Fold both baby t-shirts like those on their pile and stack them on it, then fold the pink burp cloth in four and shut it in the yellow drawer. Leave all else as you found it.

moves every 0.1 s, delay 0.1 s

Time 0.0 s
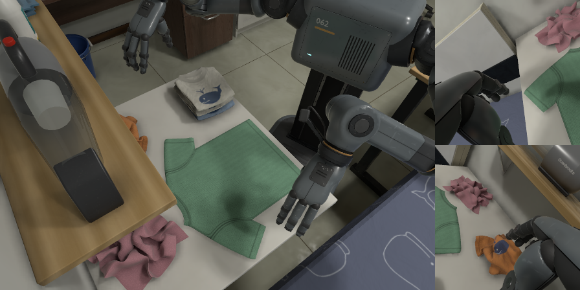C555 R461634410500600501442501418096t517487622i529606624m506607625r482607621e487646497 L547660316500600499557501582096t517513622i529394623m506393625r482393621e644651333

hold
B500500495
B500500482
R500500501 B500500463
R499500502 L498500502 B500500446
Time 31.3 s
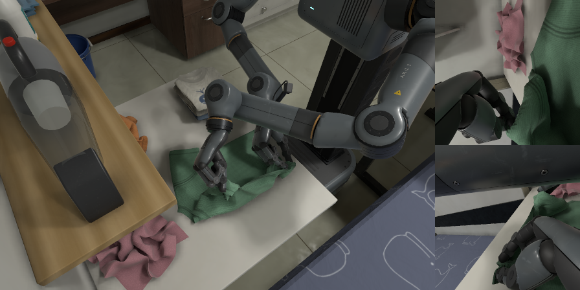C555 R547679354561551439430500429003t518533624i525560625m506544574r487540566e512653487 L505669330547557433582500558000t509448618i523462618m506454563r486458556e584625339

R498500503t498497500i500502500
R498499503t499496500i500503500
R498500503i500503500
R498500502t500494500i501506500
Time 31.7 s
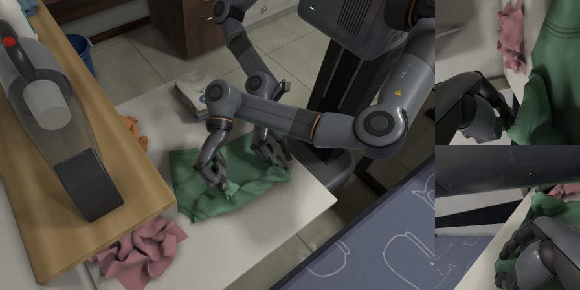C555 R546679356561550439430500429009t517528623i525564625m506544575r487540567e512652489 L505669330547557433582500558000t509448618i523462618m506454563r486458556e584625339

R498499503t500497500i500503500
R498499503t500493500i501507500
R498499503t500497500i500503500
R499499504t500494500i500506500
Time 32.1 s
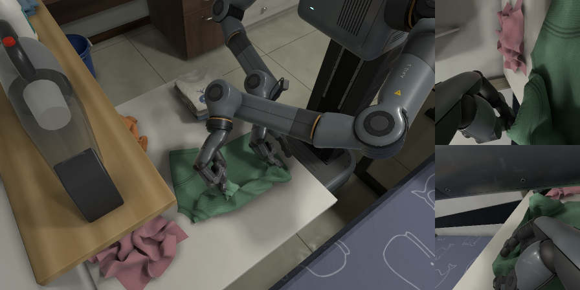C555 R545678357561550439430500429018t517523623i526570625m506544575r487540567e512652490 L505669330547557433582500558000t509448618i523462618m506454563r486458556e584625339

R499499505t500498500i500502500
R499498506t500497500i500503500
R499497507t500498500
R499497508
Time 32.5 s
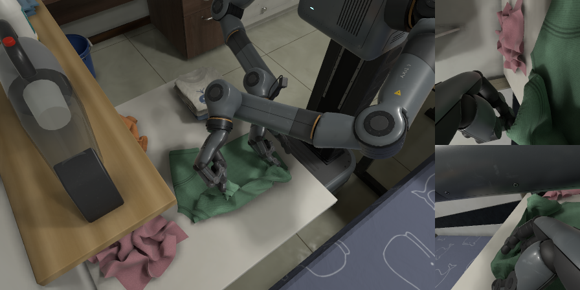C555 R545678359561550439430500429024t517518623i526574625m506544575r487540567e511651492 L505669330547557433582500558000t509448618i523462618m506454563r486458556e584625339

R500497508
R501497509
R502496510501500501500t500499500i500501500
R502495511
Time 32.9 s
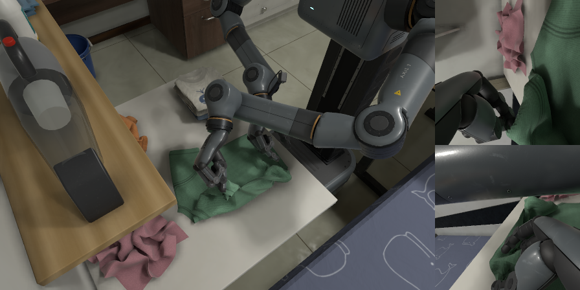C555 R544676362561550439430500429026t517517623i526576625m506544575r487540567e511650495 L505669330547557433582500558000t509448618i523462618m506454563r486458556e584625339

R501495511e494492509
R501495512e495492509
R502495512501500501500e497493509
R502495511e498495509
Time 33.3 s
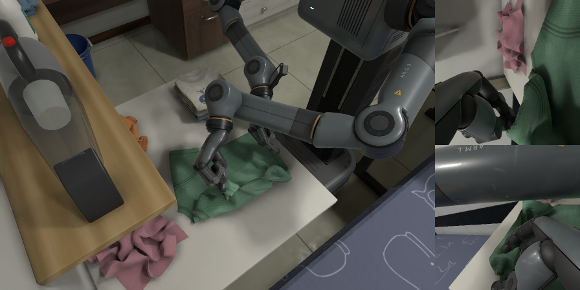C555 R545674367561552440430500429027t517516623i526576625m506544575r487540567e509648499 L505669330547557433582500558000t509448618i523462618m506454563r486458556e584625339

R502496509e498496508
R501498505e499498505
Re500499501
hold
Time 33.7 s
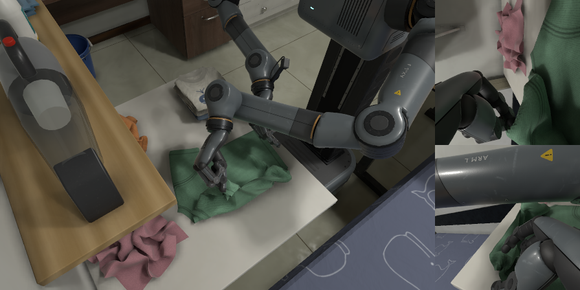C555 R546673371560553440429500429027t517516623i526576625m506544575r487540567e508646503 L505669330547557433582500558000t509448618i523462618m506454563r486458556e584625339

hold
L502497497502499501500
L504495495503499503500
L505494493505499504500
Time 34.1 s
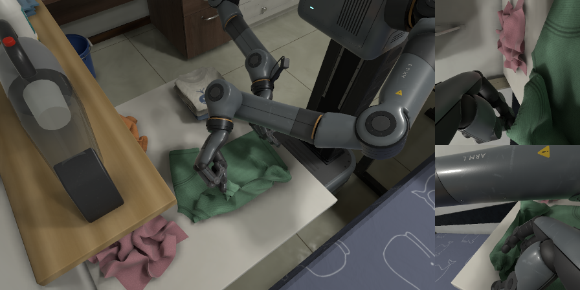C555 R546673371560553440430500429027t517516623i526576625m506544575r487540567e508646503 L506668329547559435581500558000t509448618i523462618m506454563r486458556e584625338

L506494492506499504500
L507494490507499505500
L508493489507498506500
L508493488508498506500e518495489
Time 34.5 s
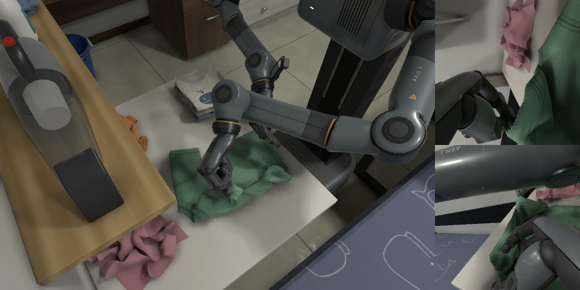C555 R546673371560553440430500429027t517516623i526576625m506544575r487540567e508646503 L508666326544567440581500559000t509449618i523462618m506454563r486458556e590624334

L509494488509498506500e519495489
L509495487509497507500t509500501e521497490
L510496486510497508500
L511496485510497508500
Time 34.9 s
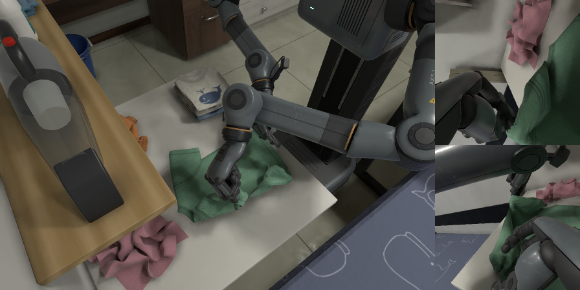C555 R546673371560553440430500429027t517516623i526576625m506544575r487540567e508646503 L512664321538579452578500562000t509449618i523462618m506454563r486458556e598623330

L512498485510496508500
L511500485511496509500
L511502485511496510500
L512504485511495510500
